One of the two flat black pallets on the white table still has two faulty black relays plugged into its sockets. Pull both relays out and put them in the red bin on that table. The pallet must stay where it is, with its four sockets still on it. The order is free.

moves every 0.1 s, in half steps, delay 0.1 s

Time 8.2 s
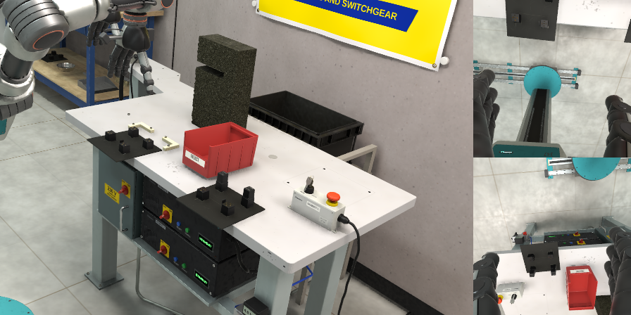C525 R446620605500600500431500573126t500425645i523574647m500574647r477574647e408569530 L411624690500600500569500427126t500576645i523426647m500426647r477426647e340581730

hold
Rt500507503i500496502m500496502r500496502
Rt500532510i500481507m500481507r500481507
Rt500566508i500458510m500458510r500458510
Rt500592493i500447507m500447507r500447507
Rt500591475i500451502m500451502r500451502
Ri500470499m500470499r500470499
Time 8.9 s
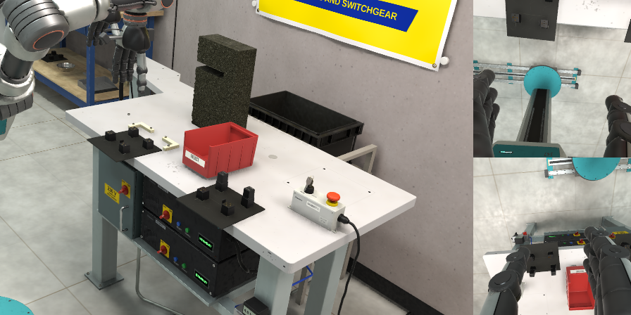C525 R446620605500600500431500573046t500476656i523539656m500539656r477539656e408569530 L411624690500600500569500427126t500576645i523426647m500426647r477426647e340581730

Rt500535479
Rt500523484
Rt500519485m500483499
Rm500483499 Li500498499r500498499
Rt500517485m500480498 Li500490495r500490495
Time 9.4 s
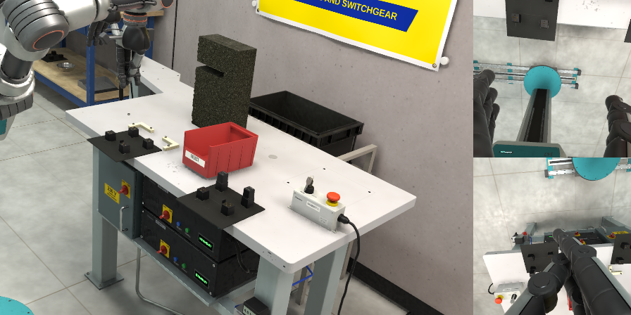C525 R446620605500600500431500573000t500520644i523510656m500531658r477510656e408569530 L411624690500600500569500427126t500576645i523426647m500426647r477426647e340581730

Rt500518484 Li500486493r500486493
Rt500518484m500481499 Li500480489r500480489
Rt500520482m500487499 Li500485491r500485491
Rt500520481m500489499 Li500487491r500487491
Rt500519481m500484499 Li500491493r500491493
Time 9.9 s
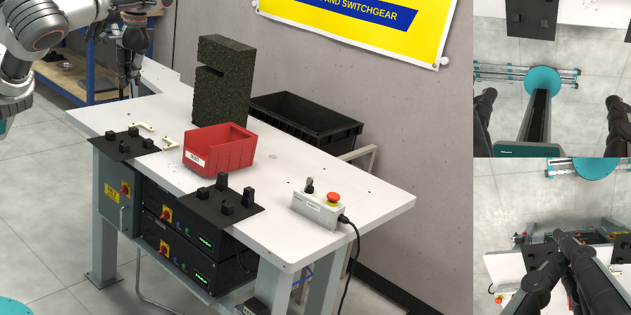C525 R446620605500600500431500573000t500518643i523509655m500530658r477509655e408569530 L411624690500600500569500427126t500576645i523406636m500426647r477406636e340581730

Rt500514486m500483499
Rt500514485
Rt500514486m500483499 B500498497
Rt500515485m500485499 B500494489
Rt500515484 B500488478
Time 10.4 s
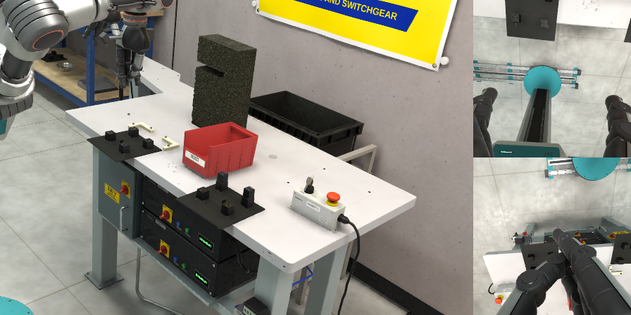C525 R446619604500600500432500573000t500518641i523509655m500531658r477509655e408569530 L412624690500600500569500427126t500576645i523398630m500426647r477398630e340581730

Rt500515485m500493500 B500481466
Rt500515485m500487499 B501475456
Rm500493500 B502470447
Rt500515487m500487499 B503466439
Rt500515487m500493500 B506462433
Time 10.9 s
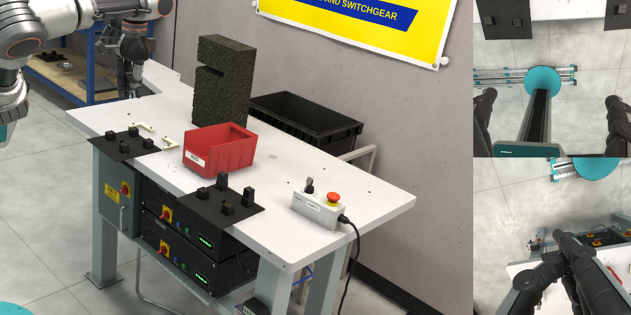C525 R450620577500600500442500582000t500517641i523509655m500530658r477509655e402569509 L428624667500600500558500418126t500576645i523398630m500426647r477398630e363581716

Rm500488499 B508459429
Rm500493499 B510457425
Rm500488498 B514458423
Rt500516488m500492499 B517459423
Rm500492498 B518460426
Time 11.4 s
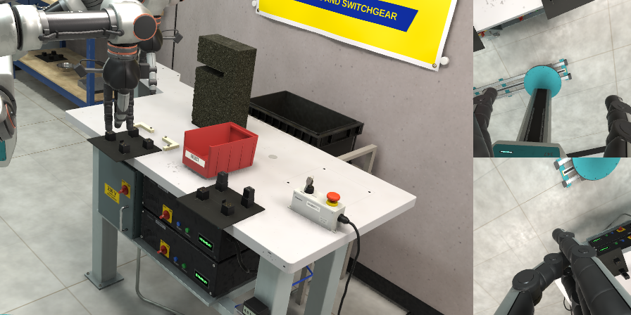C525 R451620526500600501467500594000t500516641i523509655m500530658r477509655e386569473 L455624618500600500533500406126t500576645i523398630m500426647r477398630e406581684

Rt500516488m500492498 B519463429
Rm500488497 B519467434
B519472440
Rt500510491m500487499 B518477448
Rt500510491m500484498 B515482457
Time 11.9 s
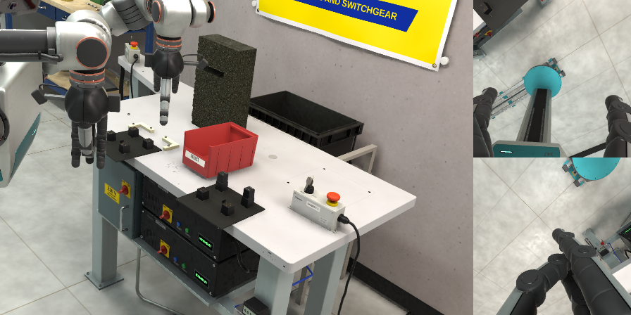C525 R444620481500600501493499600000t500522638i523509655m500530656r477509655e367569448 L472624569500600500507500400126t500576645i523398630m500426647r477398630e442581646

Rt500511490m500488500 B512487467
Rt500510490 B508491478
B504496489
Rt500508492m500486499
Rt500510491m500487499
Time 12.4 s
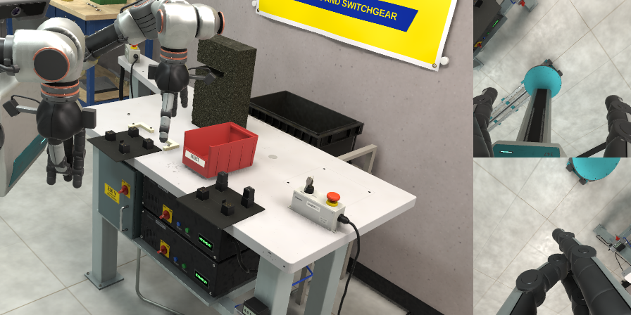C525 R438620465500600501505499600000t500522638i523509655m500531657r477509655e359569441 L476624549500600500495500400126t500576645i523398630m500426647r477398630e455581629

Rt500509492
Rt500511490m500488498
Rt500510492m500488499
Rt500511490m500487499
Rt500510491m500488499
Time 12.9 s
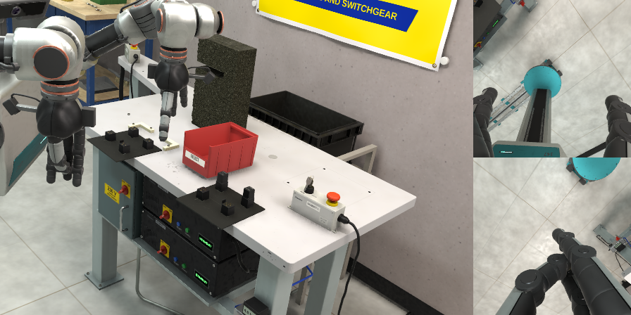C525 R438620466500600500505500600000t500521638i523509655m500530657r477509655e359569441 L476624550500600500495500400126t500576645i523398630m500426647r477398630e455581629

Rt500511490m500486499
hold
Rt500509492
Rt500510491m500488499
R501504497502498499500t500509492m500487499
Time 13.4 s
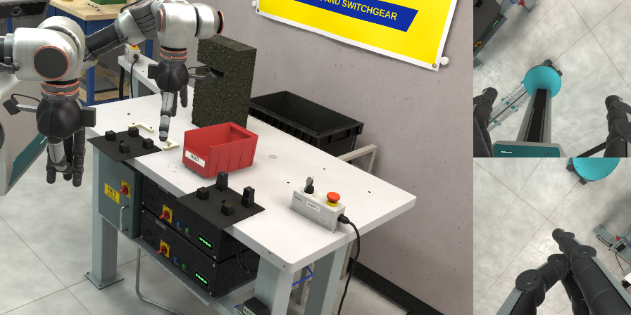C525 R438619466500600500505500600000t500522638i523509655m500531657r477509655e359569441 L476624550500600500495500400126t500576645i523398630m500426647r477398630e455581629

R502508493504496499500t500510491m500487498
R502512489506496498500t500509492
R503516486508494497500t500511491m500486498
R505522483509490497500t500509492m500485498
R508530482511486496500t500510491m500488500
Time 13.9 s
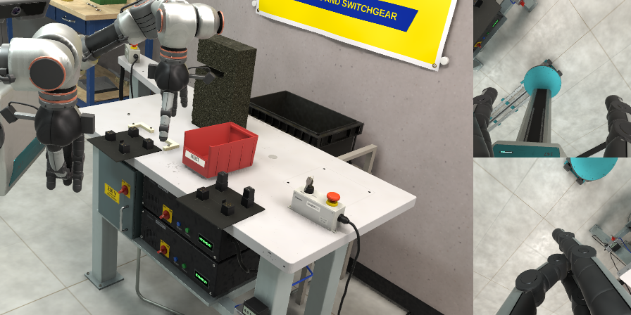C525 R439622464501600504501496600000t500522638i523509655m500530656r477509655e358573437 L476624550500600500495500400126t500576645i523398630m500426647r477398630e455581629

R510536480513484495500t500509491
R512542481515484495500t500508492m500484499e505564456
R515548484516482492500t500509491m500486499e511574454
R519556487518478491500t500509492m500487499e514580455
R523564492518474491500t500511491e519586457
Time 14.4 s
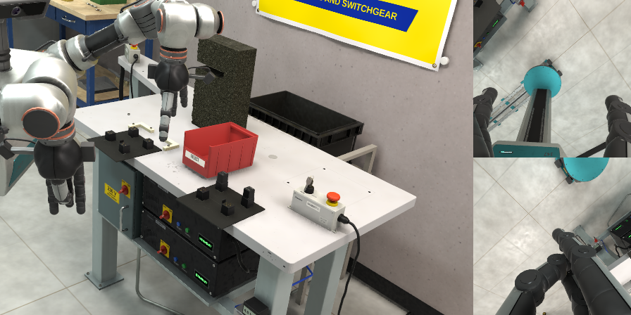C525 R442633459505598519485482597000t500521638i523509655m500531657r477509655e360589426 L476624550500600500495500400126t500576645i523398630m500426647r477398630e455581629

R525568499519472489500t500510492e524596460
R531574508519470489500t500511491m500488498e531604463
R535578519521468488500e540608471
R537580533521466486500t500509493m500487498e545614478
R542582547522462484500t500509492e553618487
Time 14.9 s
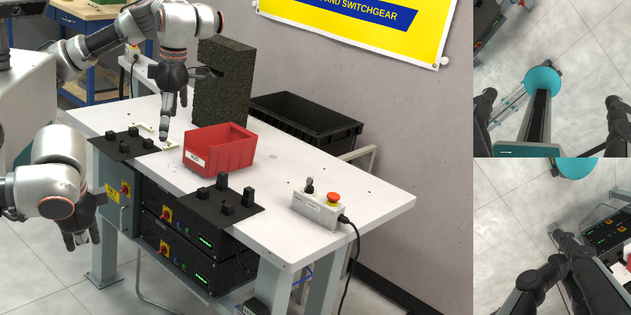C525 R450652461506592539457467584000t500522637i523509655m500531657r477509655e368616416 L476624550500600500495500400126t500576645i523398630m500426647r477398630e455581629

R546580562521460482500t500508493e564618496
R547578579520458480500t500510491m500483498e571618509
R549574595522456477500t500508492m500487500e575612520
R551572607520454474500t500509491e582608532
R554568616516454469500m500484499e588602545
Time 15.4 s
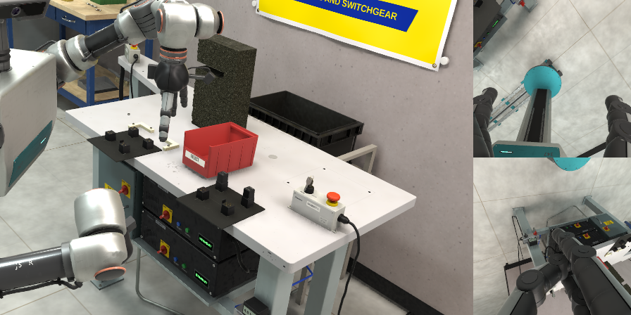C525 R462674481501580560423463552000t500523637i523509655m500531657r477509655e387650417 L476624550500600500495500400126t500576645i523398630m500426647r477398630e455581629

R565564628512454462500m500486499e593596558
R574564637507454455500t500512489m500487499e599582569
R585566648502452446500t500509493m500487498e602566578
R592564656497450437500t500510492e606550588
R594558662490450429500t500508493m500486498e605534596
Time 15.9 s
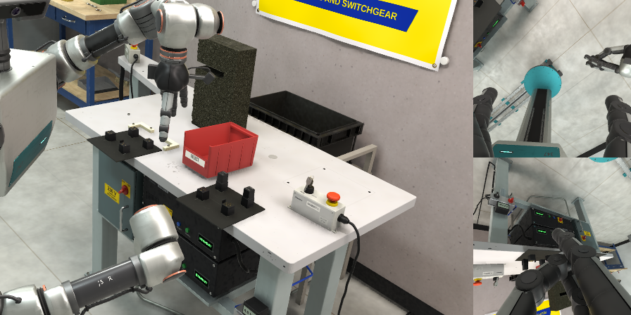C525 R480693518500574568400495506000t500522637i523509655m500531657r477509655e414674435 L476624550500600500495500400126t500576645i523398630m500426647r477398630e455581629

R587550666483448423500t500510492m500487499e600520602
R577540668480444420500t500508493e595504604
R566528667475444420500t500507493e587492607
R554518663474444420500t500509492e579482608
R539508658474442420500m500484498e567476605
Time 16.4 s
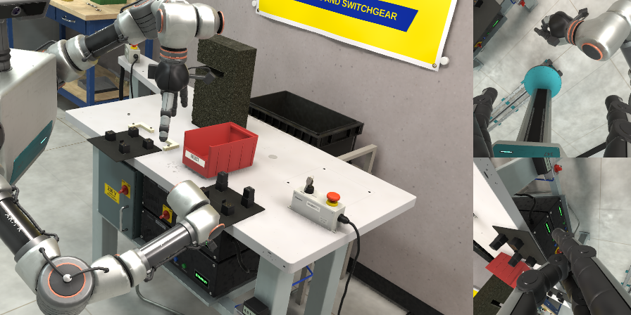C525 R503705565518577561432555452000t500523637i523509655m500532657r477509655e442678465 L476624550500600500495500400126t500576645i523398630m500426647r477398630e455581629

R529498651472442421500m500487499e558468603
R521492641471444423500t500508493m500484498e550462599
R512488629472448427500m500484498e540462594
R504486618473452431500t500509492m500487499
R498484607473454437500
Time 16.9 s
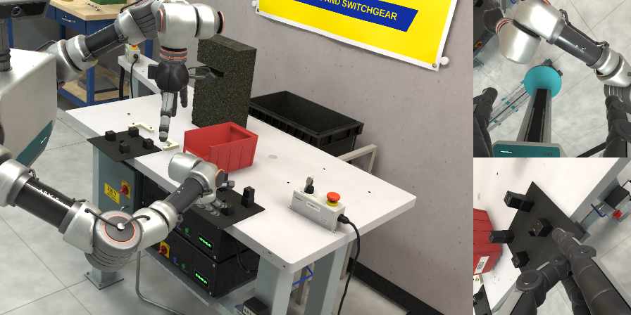C525 R509705607540571559515558420000t500523637i523509655m500531656r477509655e457669495 L476624550500600500495500400126t500576645i523398630m500426647r477398630e455581629

R493484594475458443500m500484498
R491484582479464448500t500511490
R492484567482470455500t500508493m500487499
R492488554485474463500m500487499
R492490543487480471500t500509492m500483498
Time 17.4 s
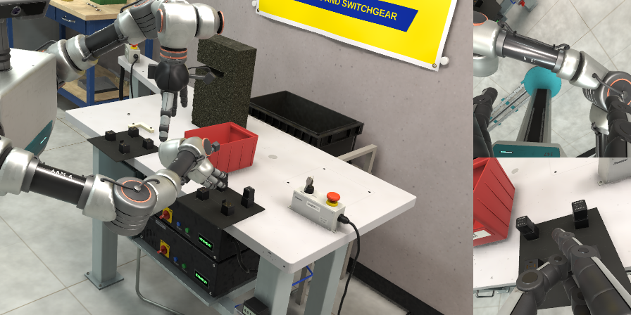C525 R507700633551559562567518428000t500523637i523509655m500531656r477509655e461661514 L476624550500600500495500400126t500576645i523398630m500426647r477398630e455581629

R494492530491486480500m500487499
R497494516495492487500
R498500505498496494500t500511490m500483498
R498500501t500508493m500487499
hold
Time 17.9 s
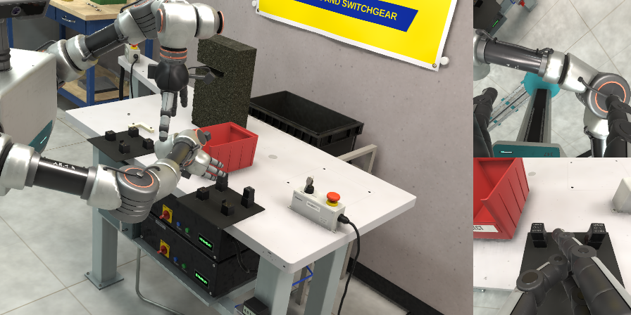C525 R505699640553554565577500436000t500523637i523509655m500531657r477509655e461658520 L476624550500600500495500400126t500576645i523398630m500426647r477398630e455581629

Rt500509492
R503500501t500508493m500486498 Lt500499500m500501500
R510516511t500509493m500483497 L513510519500504500500t500493500m500507500
R521538524t500511491m500486498 L530526542500510500500t500488500m500512500
R531560533t500507494m500487499 L544536565500516500500t500489500m500511500
R535572538t500507494 L553542577501518497500t500491499m500511499
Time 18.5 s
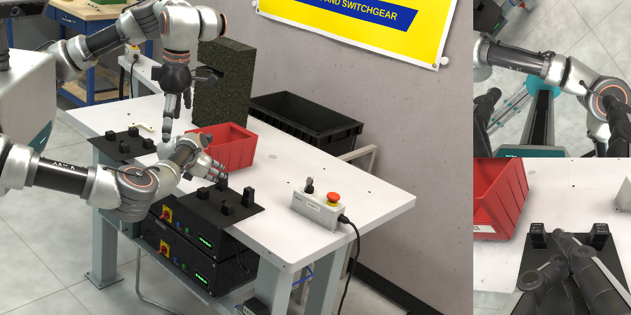C525 R508702642553555565577500436000t500524637i523509655m500531656r477509655e460659524 L479627554500600500492500400118t500569646i523398630m500433647r477398630e456583633

R525568527t500507493 L554544579501518497500t500493500m500511500
R510554511m500487500 L553544577502518499500t500494500m500511500
R503542501t500507494 L552544575502518499500t500494500m500512500
R502530499t500508493m500486499 L553546577501518497500t500493500m500512500
R501526502t500508493 L554546579501518497500t500492499m500512500e502526559
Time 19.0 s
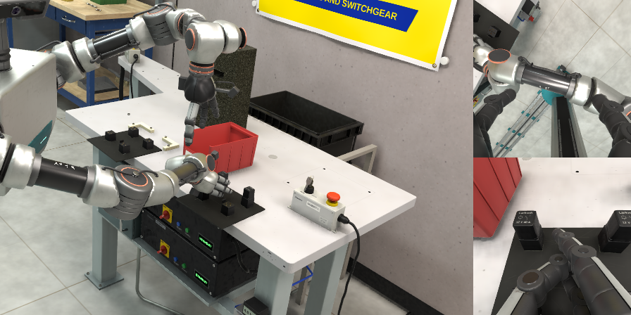C525 R513718648553555565577500436000t500524637i523509655m500533657r477509655e455666534 L493639576501600501474501403090t500558646i523398630m500450647r477398630e460592651

R501530502t500510491m500485498 L554544580501518497500t500492499m500512500e500526553
R501532502t500507494m500487498 L557546582502520499500t500491500m500512500e499530549
R503532501 L561548580502520499500t500491500m500505500
Rt500508494m500483497r500498500 L563550582499518498500t500490500m500505500
Rt500508493m500487499 L561550582499518498500t500491500m500503500
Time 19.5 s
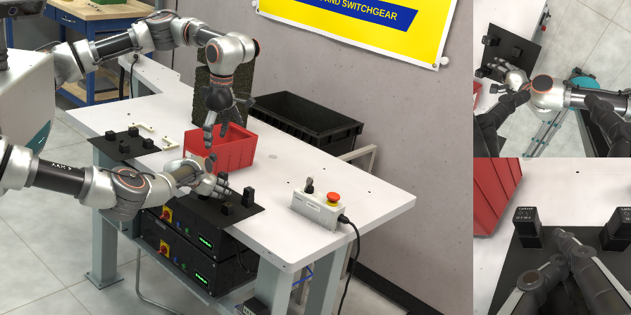C525 R512719648554553565577498437000t500524637i523509655m500532656r477511656e455667535 L507651597503600501457503410063t500547645i523398630m500467647r477398630e460600666

Rt500507494r500498499 L559548583502518499500t500490500
Rt500508493r500498499 L561546580502518499500t500499500m500503500
R504532501r500498499 L561550580501518497500t500491498i500501501m500516496r500501501
Rt500507493m500487500 L561554580501518497500t500497500i500500499m500501500r500500499
R503532501 L557560575502516499500t500495500
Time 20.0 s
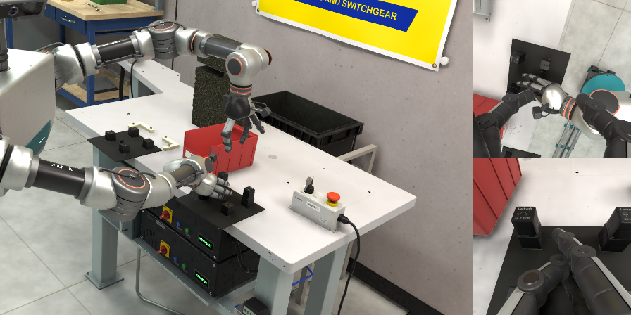C525 R513719648555553565577498437000t500524636i523509655m500532656r477510655e455667535 L522664619505600501441504419047t500538645i523398630m500473646r477398630e460610676

Rt500510491m500483498 L553568570500514500500i500498498
Rt500508493m500484498 L547580560499512498500t500497500i500498498
Rm500486498 L540590552501510497500m500498500r500498498e501538510
L532598542501508497500i500496496e504540505
Rt500507495 L525602529499506498500i500497497r500498498e506544500
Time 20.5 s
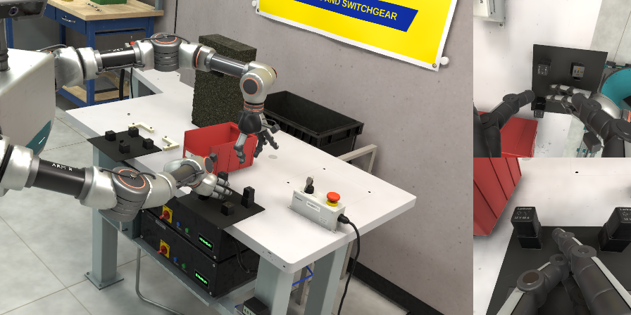C525 R513719648555553565577498437000t500524636i523509655m500532656r477510655e455667535 L533683637505600502431505428044t500533645i523401632m500471647r477402633e460621680

Rt500507494 L517596519i500497498e506544498
Rt500508493m500487499 L512580510r500498498
Rt500506494 L506554506i500496496
Rr500498500 L505524502i500498498
Rt500508493r500497500 Lr500496496
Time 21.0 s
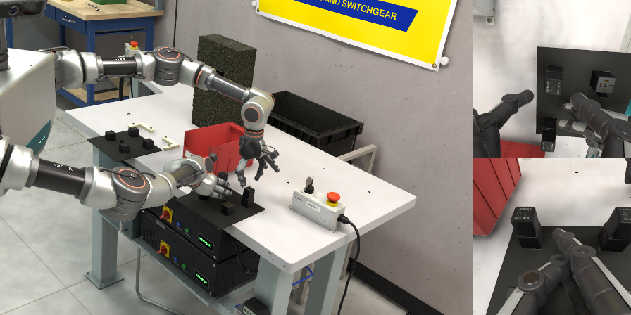C525 R513719648555553565577498437000t500524636i523509655m500532656r477510655e455667535 L536704641506600501429505430044t500532645i523399630m500470647r477405635e461632679

Rt500510491 Lr500495496
Rt500508493r500498500
Rr500496499 L506506504
Rt500508494r500494498 Lr500496496
Rt500506495r500493498 L508508506r500496497
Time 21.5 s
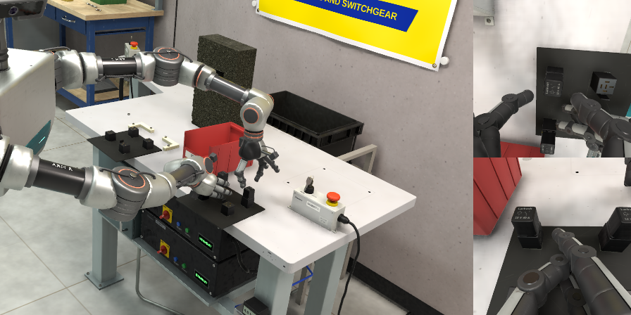C525 R513719648555553565577498437000t500525636i523509655m500532656r477509656e455667535 L536705641507600501429506430044t500532645i523398629m500470647r477401632e461632680

Rm500487498r500496499 L511510507
Rt500508494r500501500 L510510505
Rt500506496r500499499
Rt500506495m500487499
Rt500507494m500486499r500499499
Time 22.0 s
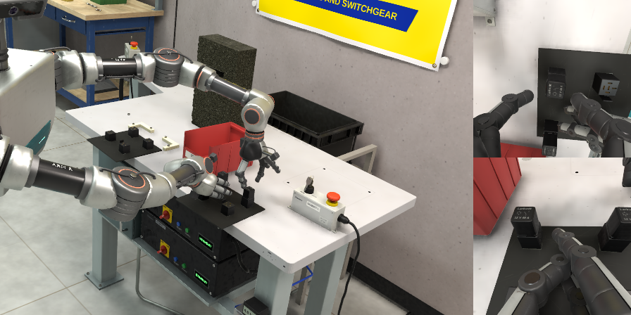C525 R513719648555553565577498437000t500525636i523509655m500533656r477509656e455667535 L537705642507600501429506430044t500532645i523398629m500470647r477398629e462632679

Rt500505495 L506508504
Rt500505495r500497499 L503526501
Rm500486500r500499500 L499548498501498502500
Rt500505494 L502552499
L505544502
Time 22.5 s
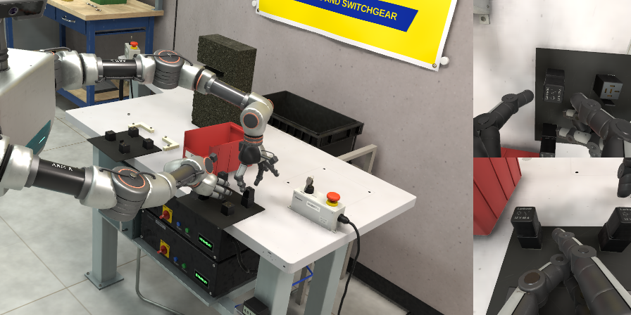C525 R513719648555553565577498437000t500525636i523509655m500533656r477510655e455667535 L536710641506600502430506429044t500532645i523398629m500470647r477397629e462634678

Rt500506494m500486499r500498500 L505530502
Rt500507495m500484498r500496499
Rt500507494m500487498
Rt500509493m500487498r500497500 Lt500498500m500502500
Rt500508493r500496500 Lt500495500m500505500
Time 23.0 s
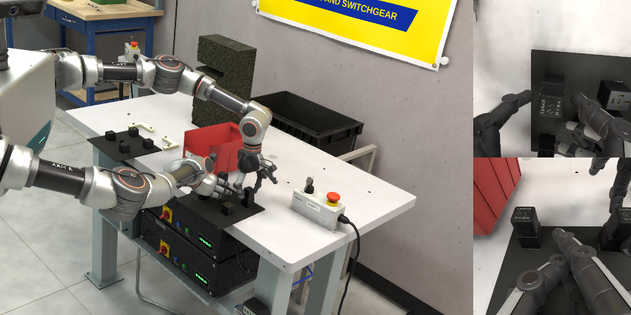C525 R513719648555553565577498437000t500524637i523509655m500531656r477509655e455667535 L536715641506600502430506429044t500532645i523398629m500470647r477397629e462637678

Rt500509493m500487499r500497500 Lm500505500
Rt500506494m500487500r500499500 Lt500495500m500505500
Rt500508493r500498499 Lt500495500m500505500
Rt500507494m500486499r500497499 Lt500495500m500505500
Rt500508493m500483498r500499499 Lt500495500m500505500
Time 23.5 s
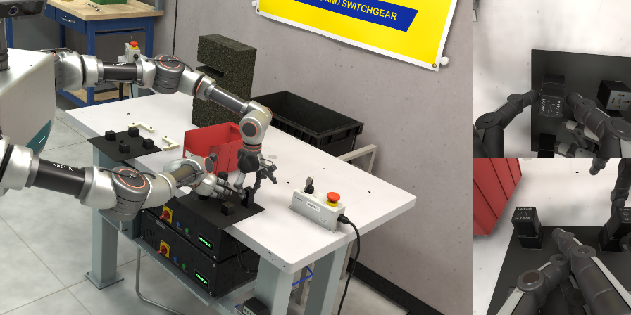C525 R513719648555553565577498437000t500524636i523509655m500533657r477509656e455667535 L536715641506600502430506429031t500526645i523398629m500477647r477397629e462637678

Rt500506495m500486498r500500499 Lt500495500m500505500
Rt500507494m500486498r500499499 Lt500495500m500501500
Rt500508494m500487498r500498499 Lt500497499m500506498
Rt500506495m500487499 Lt500486495i500504503m500523490r500504504
Rr500498500 Lt500476489i500506505m500538480r500506505
Rt500507493r500499500 L506506504498500501500t500472485i500506505m500543474r500506505
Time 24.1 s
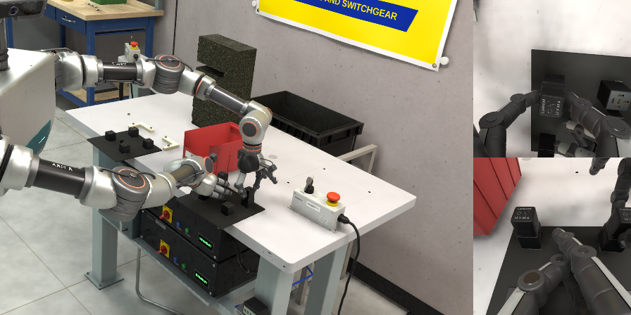C525 R513719648555553565577498437000t500525636i523509655m500532656r477510655e455667535 L536715641506600502430506429023t500521645i523398630m500480646r477398630e462637678

Rt500505495r500498500 L508498506489500510500t500472486i500506505m500541475r500506505
Rr500496499 L512490510478500523500t500472486i500506505m500542475r500506505
L515490512473500527500i500507505r500507505
Rt500506495 L515490512475498524500t500471485i500507504m500540476
Rt500507495r500497500 L508490506492498507500i500507504m500539477
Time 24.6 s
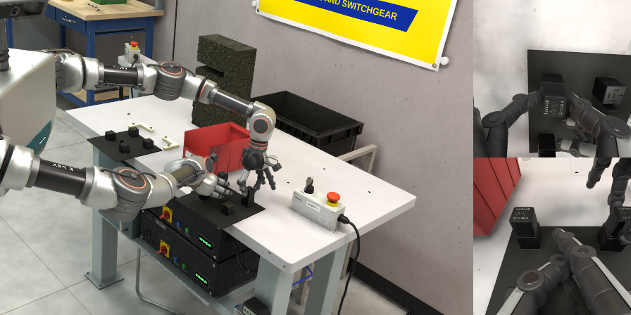C525 R513719648555553565577498437000t500524636i523509655m500532656r477508655e455667535 L537715642493599489430487430021t500522645i523408637m500483645r477407637e464642673

L501490497512500485500t500469484i500507504m500538478r500505503
Rt500508494m500487498r500498500 L497488492523500475500t500468483i500507504r500505503
Rt500506495r500499500 L495490491525500474500
Rr500497499 L495490491525500474500t500471485i500505502m500542474r500504502
Rm500486499 L495490491525500474500
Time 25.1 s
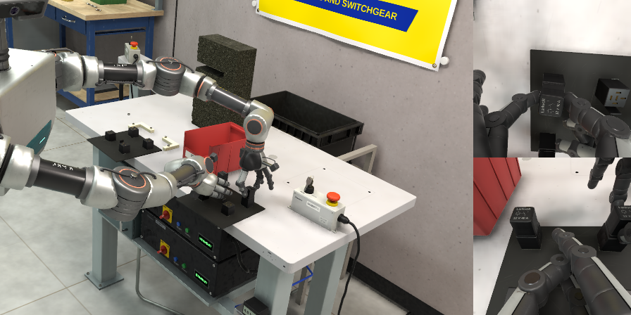C525 R513719649555553565577498437000t500525636i523509655m500533656r477508656e455667535 L537715641504600500430503429021t500519644i523418643m500481647r477414642e462638678

Rr500496499 L495490491525500474500t500473486i500503501m500544472r500503501
Rt500505495m500486500r500500499 L495490491521500476500r500503501
L499490496504500494500
L505488502486500515500r500504502
L512488509476500523500
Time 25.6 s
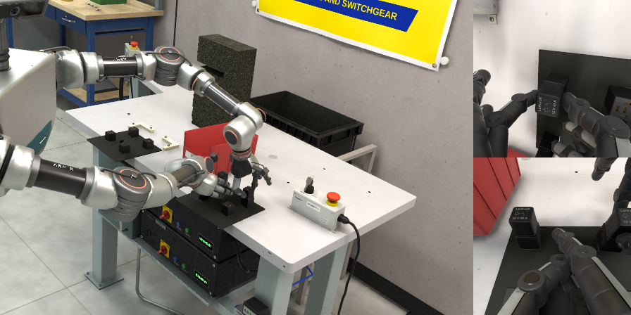C525 R513719648555553565577498437000t500524636i523509655m500533656r477507655e455667535 L535715640522596518433528432021t500518644i523422645m500480648r477419644e462631679

Rm500483498r500497499 L514488510473500527500
Rm500486498r500498500 L512488510473500527500
Rt500507494 L513490508473500527500
Rt500508494 L514490510473500527500
Rt500508493m500487499 L514490510475500524500
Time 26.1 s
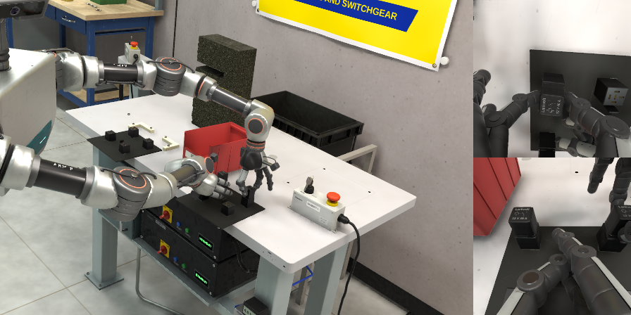C525 R513719648555553565577498437000t500524636i523509655m500532656r477508655e455667535 L537714642498600494430494429021t500520645i523422645m500481647r477422645e463640676

Rt500506494r500499500 L508490504492500507500
Rt500508493m500487500 L501490496514500485500
Rt500507494 L495490493523500475500
Rt500507493m500486499 L493490492525500474500
Rt500508493r500500501 L494490489527500473500
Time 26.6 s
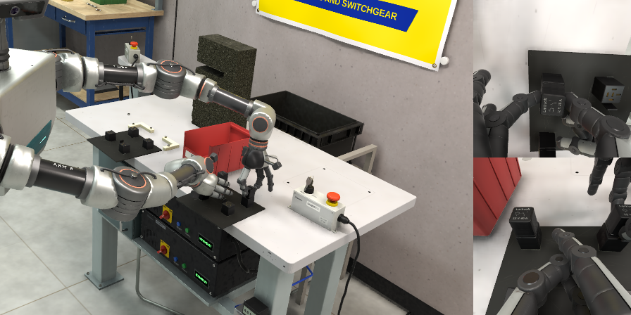C525 R513719649554553565577498437000t500524636i523509655m500533657r477508655e455667535 L537714642499600494430495429021t500521645i523422645m500482647r477422645e463639676

Rm500484498 L494490489526500472500
Rt500510492m500483497 L492490490524500472500
Rt500507495m500486498r500499500 L493490492523500475500e502460495
Rm500487498r500498499 L501490496506500494500e501476496
Rt500507494m500487499r500497499 L507488502486500515500
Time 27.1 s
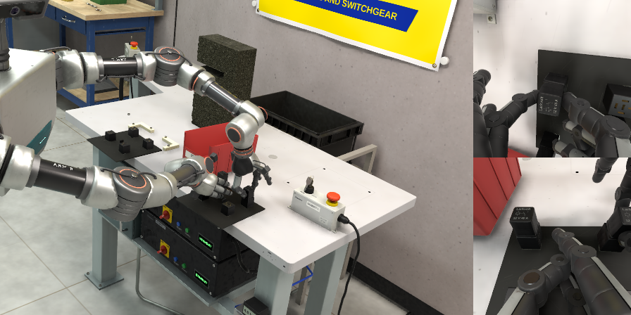C525 R513719649554553565577498437000t500525636i523509655m500532656r477507656e455667535 L535714640523596518433529432021t500519644i523422645m500480648r477422645e462630679

Rt500506495 L512488509476500523500
Rt500506494r500501500 L512488510473500525500
Rr500503501 L512488510473500527500
Rm500486499r500504501 L512490510473500527500
L514490510473500527500
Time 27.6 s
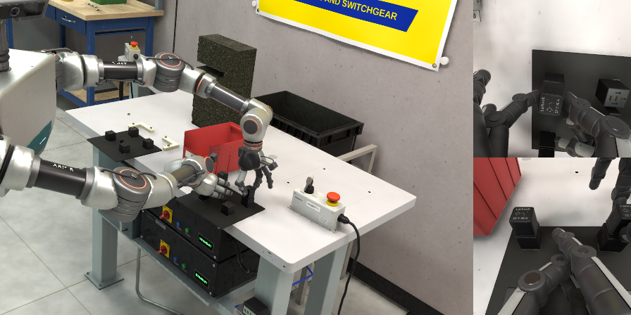C525 R513719649554553565577498437000t500525636i523509655m500533656r477508655e455667535 L537714642503600498430501429021t500519644i523422645m500481648r477422645e462637677

Rr500498499 L512492510477500525500
Rr500504500 L506492504496500506500
Rt500507494 L499490496514500485500
Rt500505496r500506500 L494490494523500475500
Rt500507495m500486498r500507500 L494490494525500474500
